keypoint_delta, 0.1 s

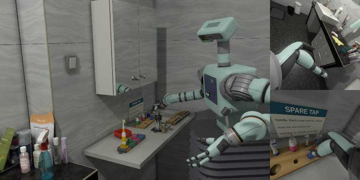R 120 577 1912, -55 83 -13, -29 -4 96, 3, tips 13 29 104, 13 51 105, 5 38 54. L 191 366 776, -66 37 66, 49 -45 74, 81, tips 13 10 103, 18 -89 104, 3 -89 105. Base. Camera 1401, 0 19 98, 100 3 0

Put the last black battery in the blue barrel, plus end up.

R500500500501499496499499504t500498500i500501500m500500500 L500500500500500500500500500 B500500500
